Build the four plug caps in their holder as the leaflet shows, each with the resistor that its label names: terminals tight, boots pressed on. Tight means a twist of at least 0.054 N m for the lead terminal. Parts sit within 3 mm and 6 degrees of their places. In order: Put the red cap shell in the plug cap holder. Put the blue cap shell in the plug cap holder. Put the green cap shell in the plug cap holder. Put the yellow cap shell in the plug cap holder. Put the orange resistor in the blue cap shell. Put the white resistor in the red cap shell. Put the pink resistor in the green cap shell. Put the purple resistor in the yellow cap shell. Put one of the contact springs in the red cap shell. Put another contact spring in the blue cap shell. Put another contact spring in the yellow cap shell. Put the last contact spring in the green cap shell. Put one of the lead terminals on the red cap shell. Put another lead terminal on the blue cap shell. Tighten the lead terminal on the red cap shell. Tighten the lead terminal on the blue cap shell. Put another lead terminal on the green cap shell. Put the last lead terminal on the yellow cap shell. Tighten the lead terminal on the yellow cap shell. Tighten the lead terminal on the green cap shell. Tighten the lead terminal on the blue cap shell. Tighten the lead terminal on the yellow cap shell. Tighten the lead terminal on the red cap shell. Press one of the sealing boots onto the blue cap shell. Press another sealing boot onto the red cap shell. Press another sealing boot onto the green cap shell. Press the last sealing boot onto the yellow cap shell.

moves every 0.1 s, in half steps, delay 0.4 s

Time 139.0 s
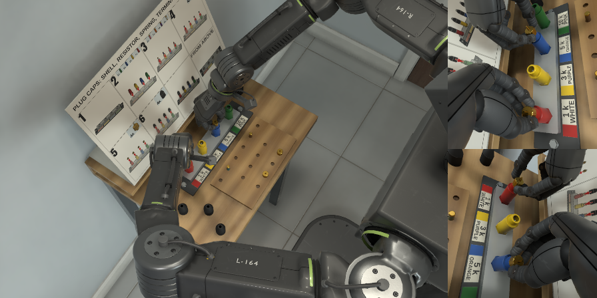C567 R491776385520598506406520473009t512529605i521550605m505551605r492535551l482533547e562689416 L474776360496598479485479403009t513472605i521450606m505451605r491466551l482467547e477694282

R504498501501628501500 L506498497501626499500
R504498499501582501500 L506498497501582499500
L503498497500540500500
hold
R501498499501504499500t504505498i499497499l500501499
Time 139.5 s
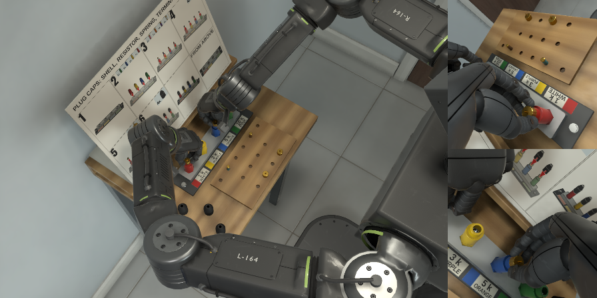C567 R491776385515598486427520565009t512529605i521550605m505551605r492535551l482533547e558693412 L474776360482598492410481462009t514472605i521450606m505451605r491466551l482467547e481702293

Lt497494498i499505499m500499500r500499499
hold
Rt503504499 Lt498496498i499504499
Rt500502500i500499500m500499500 Lt500499499i500501499m500501500
Rt498500500i500501500m500501500 Lt501501500i500499500m500501500r500501501
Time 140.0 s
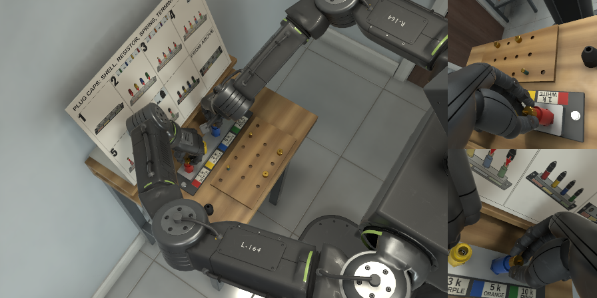C567 R491776385510598484446519582008t511529604i521550605m505551605r492535551l482534547e556694410 L474776360482598498403481486008t514472605i521450606m505452605r491466551l482467547e482702296

Rt498499500i500502500 Li500498500m500499500
Rt499498500i500502500m500502500 Lt501502500i500498500m500498500
Rt500497500i500503500m500503500 Lt500502500i500498500m500497500
Rt500494500i500505500m500505500l500500501 Lt500505500i500495500m500494500
Rt501494500i500506500m500505500r500500502 Lt499506500i500494500m500493500r500500502l500500501
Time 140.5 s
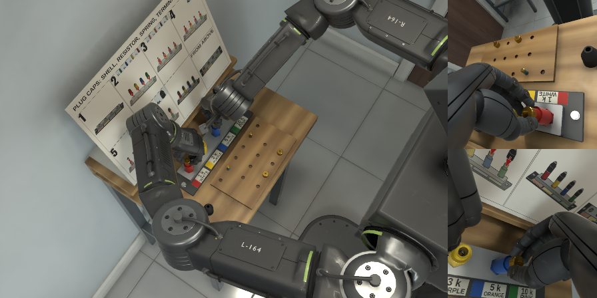C567 R491776385511598484446519582010t512528605i521551605m505552605r492535551l482534546e556694410 L474776360481598497403481486010t514473605i521449606m505451605r491466551l482467547e482702296

Ri499504500m500503500l500500501 Li499496500
Rl500500501 Lt499502500m500497500l500500501
Rr500500502l500500501 Lr500500502l500500501
Rl500500501 Ll501500501
R503498500l500500501 L503496500l501500501
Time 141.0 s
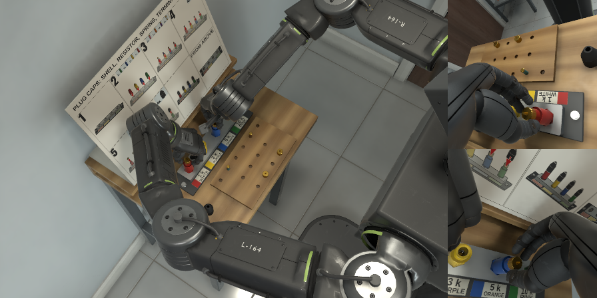C567 R491776385511598484446519582022t512522605i521557605m505557605r492535552l482534547e556694410 L474776360481598497403481486022t514479605i521443606m505444605r491466553l482467547e482702296

R503486500r500499501 L503486500r500500501l500500501e500484506
R503472500l501499502 L504474499l500500501e496470504
R504456499 L507462499500496500500e493464496
R506446497500498500500 L511456497500490500500e490466487
R520456492501488501500 L527466496501474499500e486476472
R537472486501474504500 L542480495504456496500e484490455
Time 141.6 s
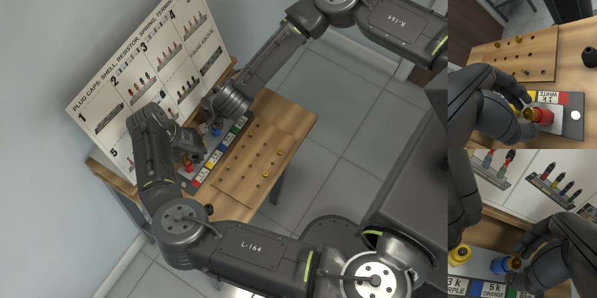C567 R491774385511598484446519582024t512521605i520558605m505558605r492534555l482534549e556693410 L474774360481598497403481486025t513480605i520442606m505442605r491466555l482467549e482700296

R565488478504454507500 L559492495507438496500
R591494470506436511500 L571496495509424494500
R611498465507424513500e570480555 L579498493509418494500
R619500459507416513500e577486553 L582498493510414493500
R622508459507414513500e581498549 L582498493510414493500
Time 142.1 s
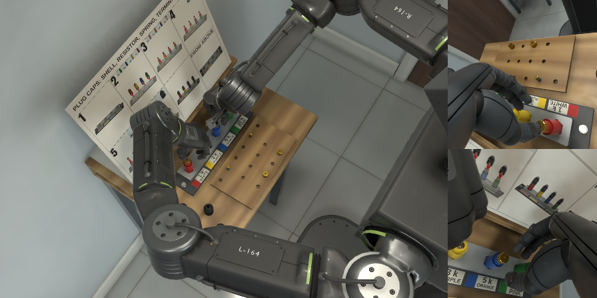C567 R496767383510599487436517575024t512521605i520558605m505558605r492534555l482533550e561687415 L480769360483598495408482465025t513480605i520442606m505442605r491466555l482467549e479695289

R621522458507416513500e591526548 L585498493511414492500e493464473
R608544462504424513500e591556539 L588498490511414492500e498506466
R591564467504436510500e583576528 L589498491511414492500e503554463
R564574477503456506500 L586500494511414492500
R537572486501476504500e538568502 L579506495513412493500
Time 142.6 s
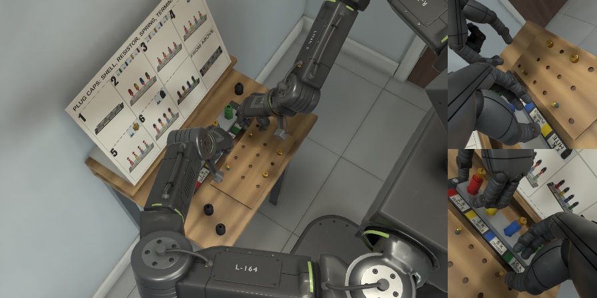C567 R519768376505600497404505527024t512521605i520558605m505558605r492534555l482533550e577686426 L496769358489599493445488417025t513480605i520442606m505442605r491466555l482467549e476688279

R517556495e524554496 L574522495513414496500
R507538499e517542495 L568538495513420496500
Re511522497 L557556498510436496500
R503508500500500500500 L540568498507456499500
L523564497503476500500
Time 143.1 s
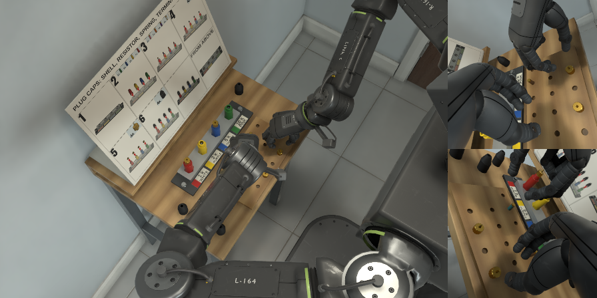C567 R532781372500600500400500496024t512521605i520558605m505558605r492534555l482533550e589700429 L514770357497600495503496400025t513480605i520442606m505442605r491466555l482467550e478704273

L511548497
L503528497
hold
hold
hold
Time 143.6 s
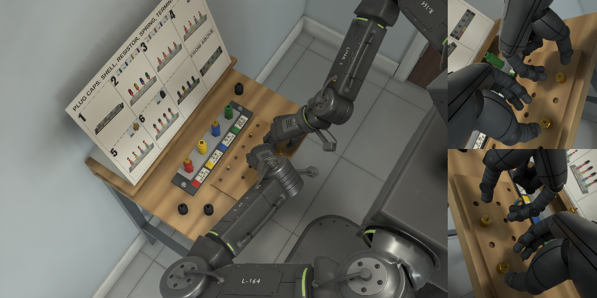C567 R532784372500600500400500496024t512521605i520558605m505558605r492534555l482533550e590703429 L522782357500600500534500406025t513480605i520442606m505442605r491466555l482467550e485721275

hold
R499510496 L503510497500498500500
R499522496 L504522496
R499528496 L503528497
R500528497 L501526499
R500524497 L501522499
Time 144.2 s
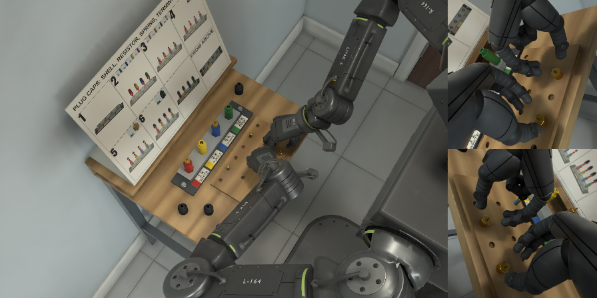C567 R532784372500600500400500496024t512521605i520558605m505558605r492534555l482533550e590703429 L522784357500600500534500406025t513480605i520442606m505442605r491466555l482467550e486722275

R501518499 L501518499
R501510499 L501510499
R501504499
hold
L501500499
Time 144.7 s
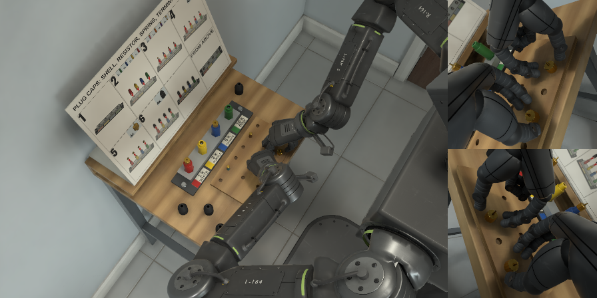C567 R531790371500600500400500496024t512521605i520558605m505558605r492534555l482533550e590707428 L522790356500600500535500406025t513480605i520442606m505442605r491466555l482467550e488725275

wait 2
Rt500506500i500495500m500496500 Lt500494500i500506500m500504501
Lm500504501
Ri500495500m500495500 Lt500494500i500507500m500505500
Rt500505500i500495500m500495500 Lt500495500i500507500m500506500
Rt500505500i500495500m500495500 Lt500495500i500507500m500506500
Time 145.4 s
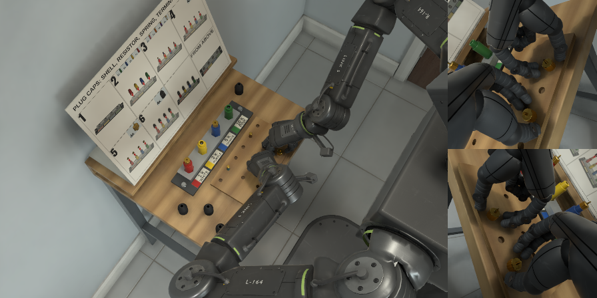C567 R531790371500600500400500496023t512522605i520557605m505557605r492534555l482533550e590708427 L522790357500600500535500406023t513479605i520443606m505443605r491466555l482467550e488725275

Rt500501500i500495500m500495500 Lt500495500i500507500m500506500
Rt500499500i500494500m500495500 Lt500496499i499503499m500502499
Rt501506498i500498499m500499499l500500499 Lt500494498i499503498m500502498r500500498l500500499
Rt501509498r500500498l500500498 Li499503498l500500498
Ri499500499 Li500501498r500500497
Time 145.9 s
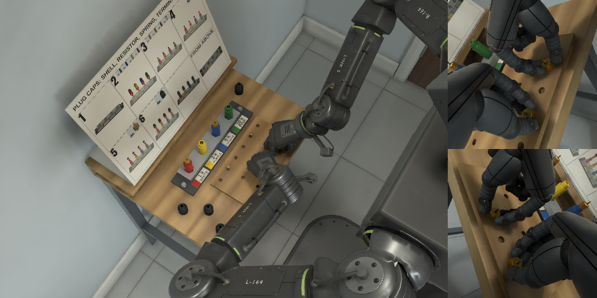C567 R532790371500600500400500496010t512527605i520550606m505550605r492534555l482533550e590708427 L522790357500600500535500406009t513473605i521452607m505450607r491466555l482467550e488725275

Rt501507498i499498499m500499499r500500497l500500498 Lt501494498l501500498
Rt501505498i499497499m500498499l500500498
hold
Li499503499r500499499
R501490499t500505499r499501499l500501499 L501490499
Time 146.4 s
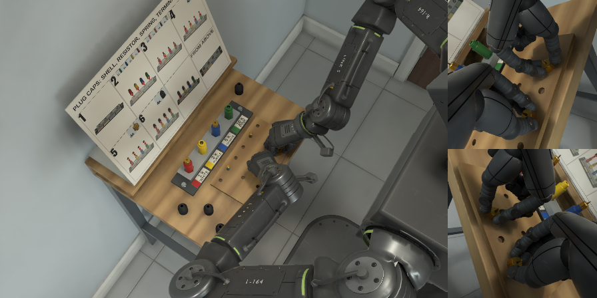C567 R532790371500600500400500496009t512529605i520550606m505550605r492534553l482533548e590708427 L522790357500600500535500406008t512472605i520453606m505450606r491466553l482467547e488725275

R501474499 L501474499e489484503
R501446499 L501446499e482472504
R500416497 L500416500e476460504
R490396507500496500500 L490396504e472448502
R474388519500490500500 L470388510500498500500e469434502
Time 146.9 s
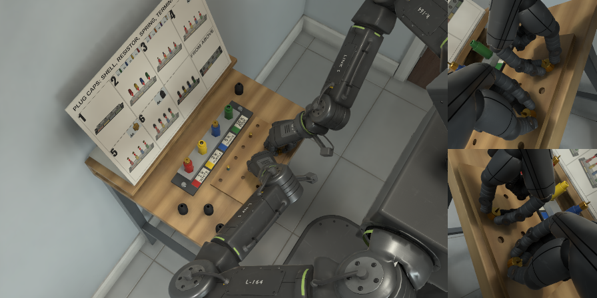C567 R532789372500600500400500496009t512528604i520550606m505550605r491534551l482534546e590707428 L522789356500600500535500406008t513472604i520452606m505449606r492466552l482467547e488725275

R449406539500478497500 L439404523500496500500e469432500
R420436561500466497500 L405434537500492500500e475438497
R399464579500458497500e463414491 L379464548500490500500e480450497
R389480586500456500500e448428481 L368482551501490499500e487460504
R394488581499458501500e431436469 L375492549501490499500
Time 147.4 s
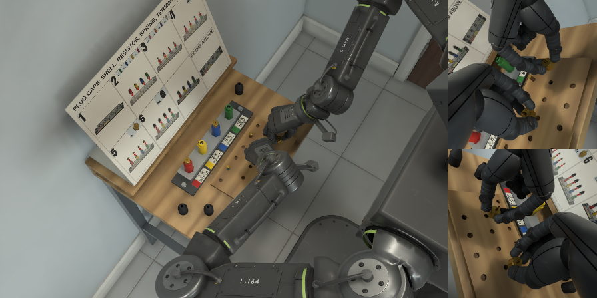C567 R528770374500600500400500491009t512528604i520550606m505550605r491535551l482534546e591692431 L518770358500600500536500407008t513472604i520452606m505449606r492466552l482467547e482714275

R411492570499466504500e428442464 L395496541501492501500
R426492556500474506500e447482474 L415498533501494501500
R441496543501482504500e477524491 L435502525501494501500
R463510528500488503500 L455514516
R483522514500492503500 L474522511
